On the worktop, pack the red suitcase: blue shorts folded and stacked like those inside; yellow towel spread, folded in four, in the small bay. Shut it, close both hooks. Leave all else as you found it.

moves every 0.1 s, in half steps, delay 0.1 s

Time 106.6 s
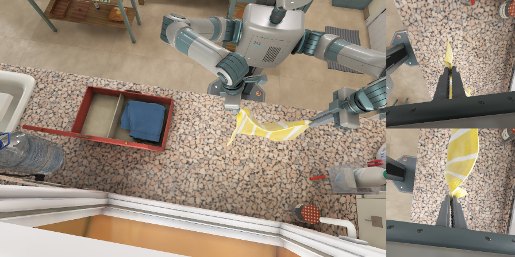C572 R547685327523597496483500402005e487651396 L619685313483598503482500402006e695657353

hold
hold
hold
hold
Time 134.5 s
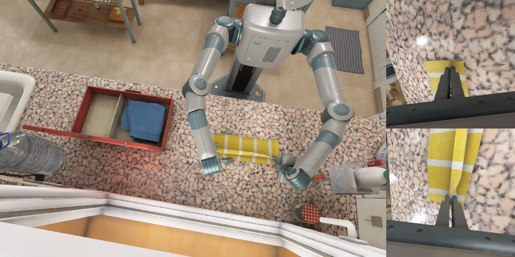C572 R527765307506588547487547413006e508698360 L612765294506589546487546412003e660702331

hold
hold
hold
hold
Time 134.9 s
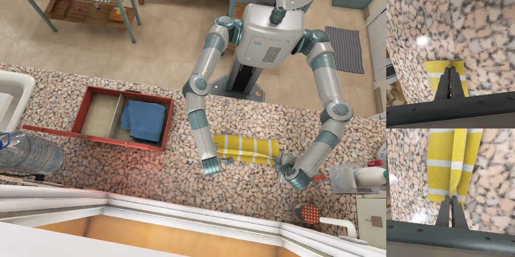C572 R527765307506588547487547413006e508698360 L612765294507588547487547413003e660702331

R502494510 L502496504
R503494516500500500520 L502494504500500500523
R500494515
R501496511
hold
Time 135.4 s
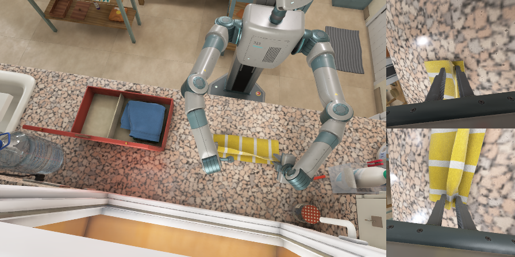C572 R527765309506588547487547413026e505697361 L612765294507588547487547413026e660702331

hold
hold
L500498504
hold
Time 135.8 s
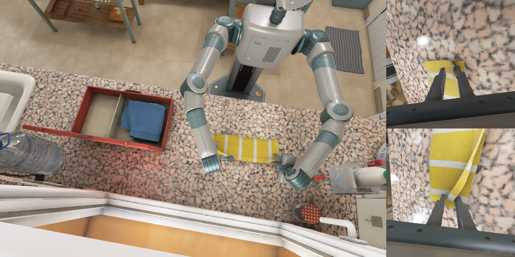C572 R527764309506588547487547413026e505697361 L612765294507588547487547413026e660702331

hold
hold
hold
L502498504
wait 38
R501498502 L501498502
R500498496 L501498497
R499498487 L499498494
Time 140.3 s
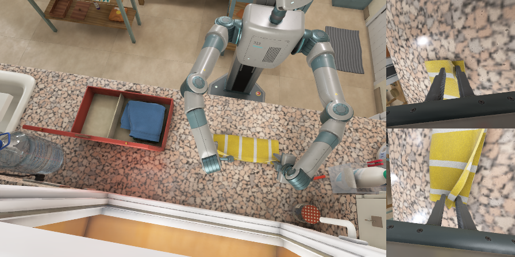C572 R527764309506588547487547413026e506697361 L612765294507588547487547413026e659702331

R497498479 L499498487
R495498476 L499498483
R496498473 L498500481
R496500473 L499498483
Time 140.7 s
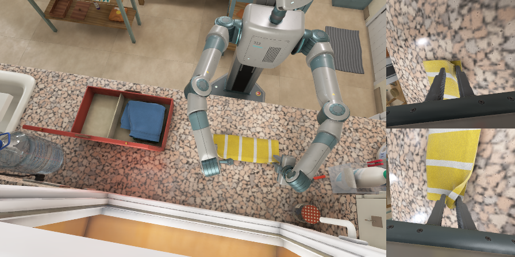C572 R527764304507588547487547413026e513700358 L612765291506588547487547413026e654703331

R496496478498500501500 L498494486498500501500
R498488481495500503500 L500486487494500501500
R499476487488500503500e521478497 L500476491487500501500
R499464494484498503500 L500466496483500501500
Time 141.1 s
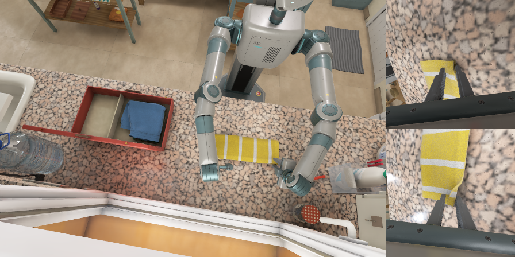C572 R526764299507589545487546412026e523702355 L611764287506589545487546412026e651703332

R499452503478500504500 L501456502479500503500
R501442511473500504500 L502442508473500504500e569438506
R503432516469500503500 L501432513469500505500
R506422528464500503500 L503422521465500505500
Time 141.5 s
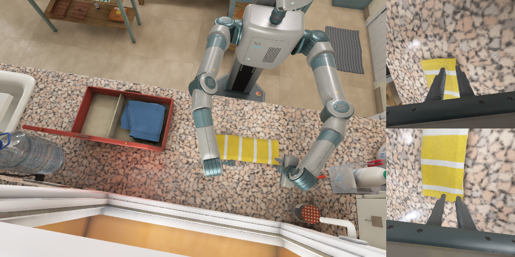C572 R526757298504593535486536408026e513690360 L611757287505593535487536408026e659696332

R509416538461500502500 L504418529463500506500
R507424539466500502500 L504426529466500507500
R507440534472500502500 L505440524472500506500
R506464522483500501500 L502464514
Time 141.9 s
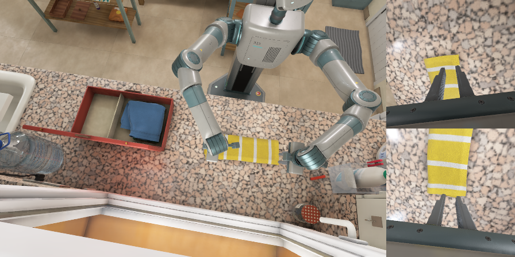C572 R526744303501599514486514402026e497671374 L612744291502599514486514402026e676683336

hold
L501496502498500501500
hold
hold
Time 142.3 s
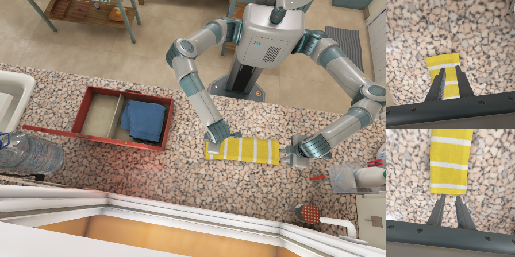C572 R527740306500600507486507401026e493666380 L612740292501600507486507401026e680680338

hold
hold
hold
L499498503
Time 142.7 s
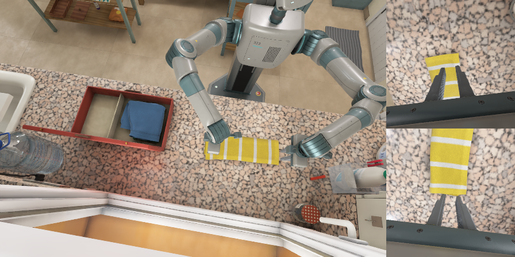C572 R527739306501600507486507401026e492666380 L612740292500600507486507401026e681679338

hold
hold
hold
hold
R500508491498498501500
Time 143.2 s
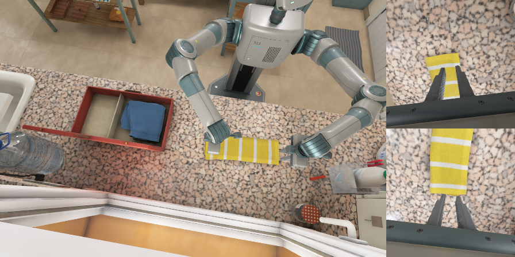C572 R527739306501600507486507401026e493666380 L612740292500600507486507401026e681679338

R502522479496498500500
R503542468496496500500 L501498502
R504558461494494501503
R503568459492492502500
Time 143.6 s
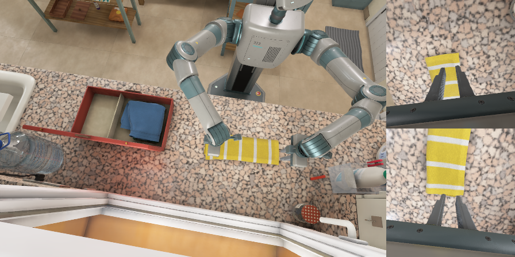C572 R527744302501600505487505401026e494670376 L612740292500600507486507401026e680679338

R502572462492492502500e514542469
R501574469492492502500e513540472
R502576475
R500570485
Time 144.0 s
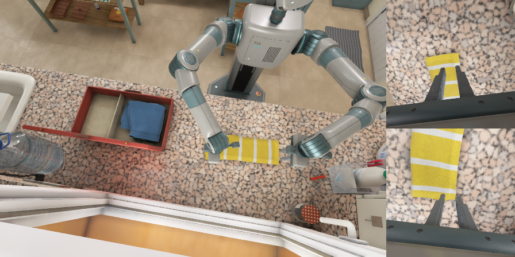C572 R527757295500600501492501400029e496677372 L612740292500600507486507401026e681679338

R498562492
R498548496
R500536500
R501520502
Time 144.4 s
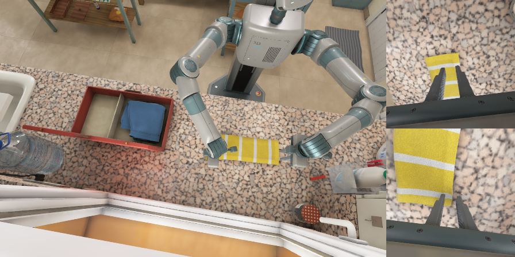C572 R527768293500600501493501400029e495682370 L612740292500600507486507401026e681679338

hold
hold
hold
R501508502500500500492
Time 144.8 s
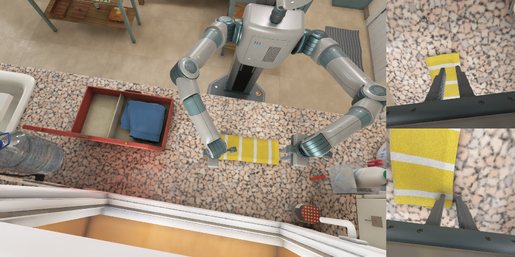C572 R527768293499600501493501400029e496683370 L612740292500600507486507401026e680679338

hold
hold
R500508500497500499500
R500508500497500499490
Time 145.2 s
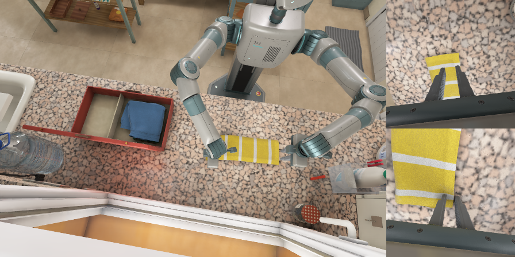C572 R527768293500600501493501400022e496683370 L612740292500600507485507401026e680679338

R501508502497500499490
R499508503498500501500
hold
R499508503498500501494
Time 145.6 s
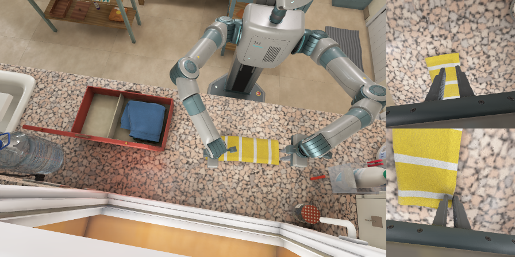C572 R527768293500600500493500400013e495683370 L612740292500600507486507401026e680679338

R499508503500500500494
hold
R499506503
hold
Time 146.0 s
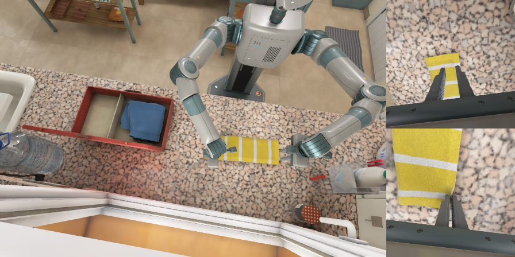C572 R528769293500600500493500400007e495683370 L612740292500600507486507401026e680679338

hold
R501498502
R501498502500500500505
hold
R499500503
R499500503500500500497
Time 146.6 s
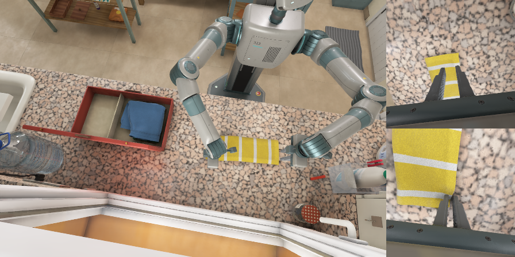C572 R528768293500600501493501400012e495683370 L612740292500600507486507401026e680679338

R499498503500500500505
R499486503500498500500
R500472504500496500507
R499464503498486501500
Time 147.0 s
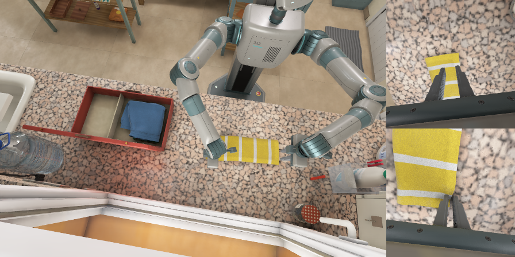C572 R527768293500600501494501400011e495682370 L612740292500600507486507401026e681679338

R502468504498472501509
R502474504500462500500
R501480502500458500500
R498482501500456500500
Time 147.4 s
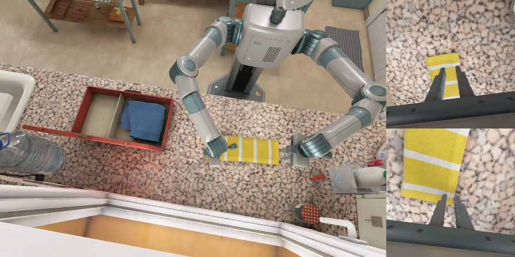C572 R528762293500600500510500401021e495681371 L612740292500600507486507401026e681679338

R499484503500456500504
R500484504500456500500
R500486504500458500500
R501486502500458500500
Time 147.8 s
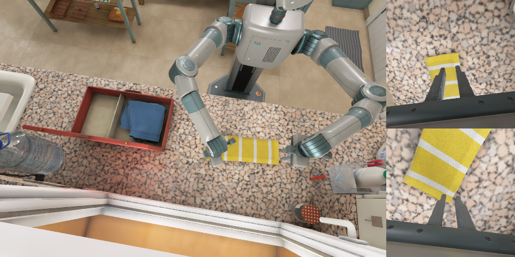C572 R527760293500600500536500407025e494681371 L612740292500600507486507401026e681679338

R501488502500456500505e508502494
R499490503500456500500
R500490504498456501500
R500490504498458501500
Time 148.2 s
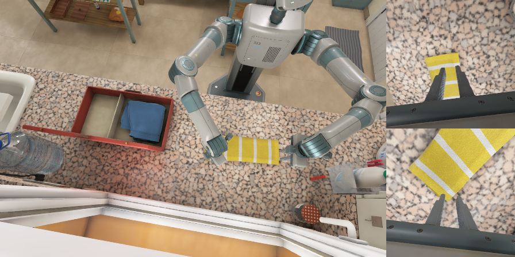C572 R527758293500600500556500417030e494681371 L612740292500600507486507401026e681679338

R500490504500458500504
R499492503500456500500
R499494503500456500500
R499494503500456500500
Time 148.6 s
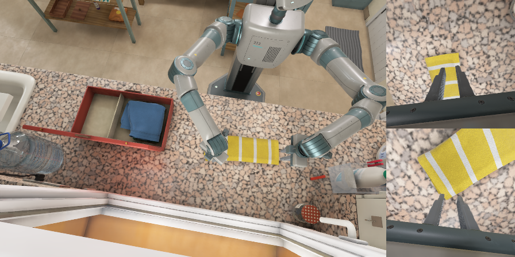C572 R527757293500600500578500437034e493682372 L612740292500600507486507401026e681679338

R499494503500458500504
R497494503500458500500
R497496503500458500500
R497496503498456501500
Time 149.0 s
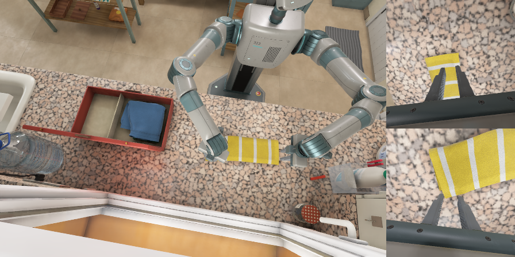C572 R527756293500600500591500460038e492683372 L612740292500600507486507401026e681679338

R499496503498456501504
R500496504500460500500
R500498504500466500500e506504495
R499498503500472500500
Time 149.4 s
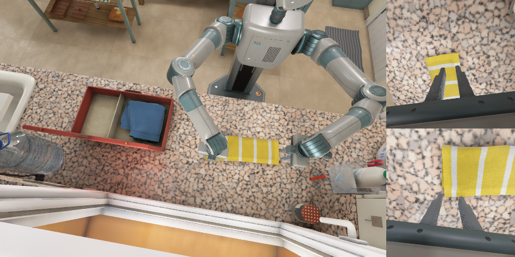C572 R526756294500600500598500482042e491684372 L612740292500600507486507401026e681679338

R499498503500478500500
hold
hold
hold
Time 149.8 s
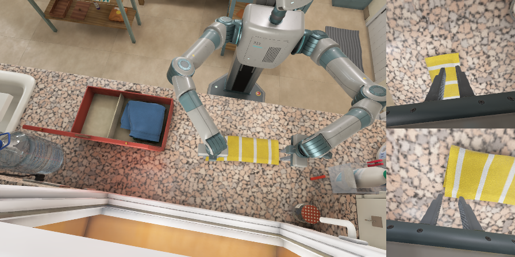C572 R526756294500600500600500496042e491684372 L612740292500600507486507401026e681679338

hold
hold
hold
R503498503
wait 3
R498514501500504500500
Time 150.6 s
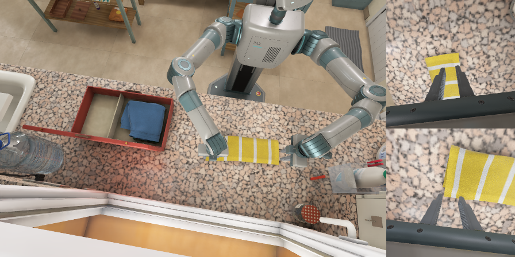C572 R526756294500600500600500496042e491684372 L612740292500600507486507401026e680679338

R496534500500508500500
R494548501500512500500
R495552503498514501500
R496550502498510501500
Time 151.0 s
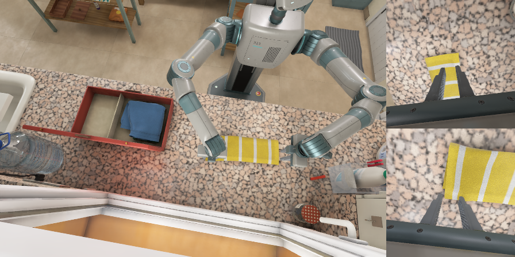C572 R525763293500600500599500490042e490687371 L612740292500600507486507401026e680679338

R499548503
R501534502
hold
R499508503
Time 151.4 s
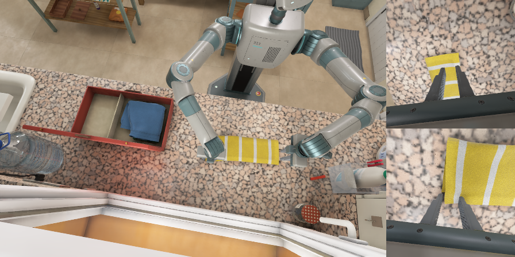C572 R525769293500600500599500488041e490690371 L612739292500600507486507401026e680679338

hold
hold
R499508503501500502492
hold
hold
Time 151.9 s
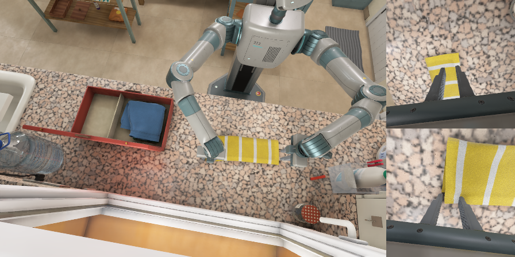C572 R525769293501600500599499488037e490690371 L612740292500600507486507401026e680679338

hold
R497508503501500502490
R497508503501500502490
hold
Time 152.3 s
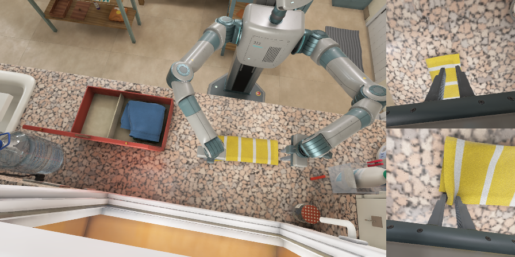C572 R526769293501600500599499488024e490690371 L612740292500600507486507401026e680679338

hold
R497506503499500503490
R497506503499500503490
hold
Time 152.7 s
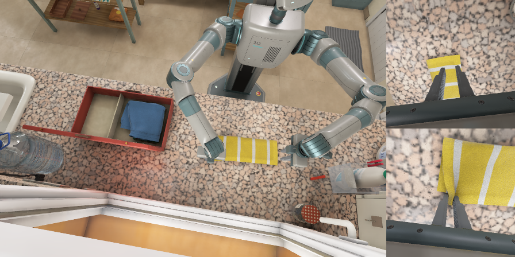C572 R526769293501600500599499488014e490690371 L612740292500600507486507401026e680679338

hold
R495506503501500502493
R495506503501500502493
R497506503501500502503
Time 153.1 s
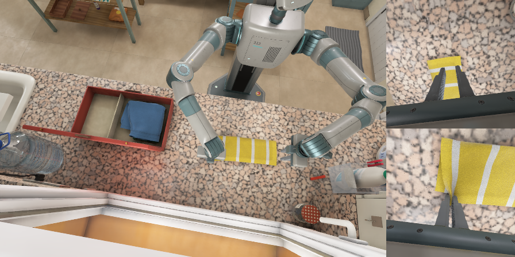C572 R525769293500600500599500488007e490690371 L612740292500600507486507401026e680679338

hold
R499506503500500500495
R499506503500500500495
hold
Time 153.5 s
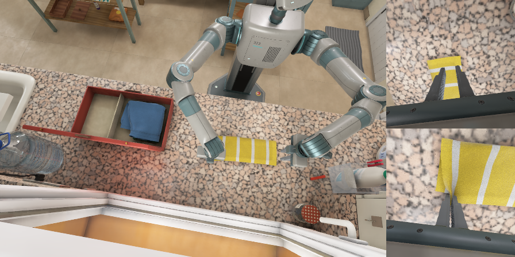C572 R525769293500600500599499488005e490690371 L612740292500600507486507401026e680679338

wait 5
R501496513
R506486522
R509468538
R513450547e485466520
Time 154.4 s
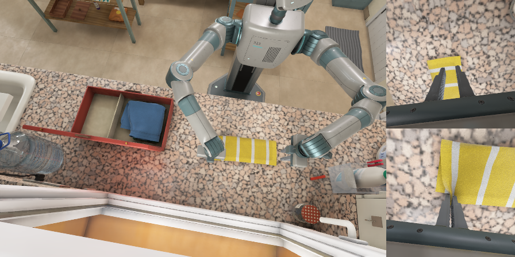C572 R526768295500600500599500487005e488689373 L612740292500600507486507401026e680679338

R513434551e485456525
R513430551
R512432550
R515438551
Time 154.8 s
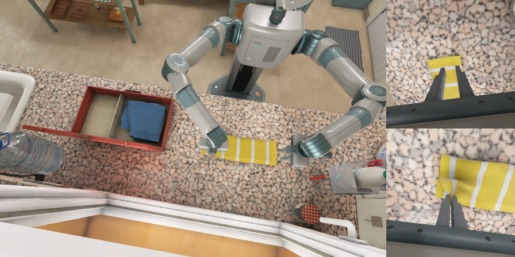C572 R527759302500600499599500487005e485682377 L612739292500600507486507401026e681679338

R514448560
R517460569
R517470569
R512484560e484484523
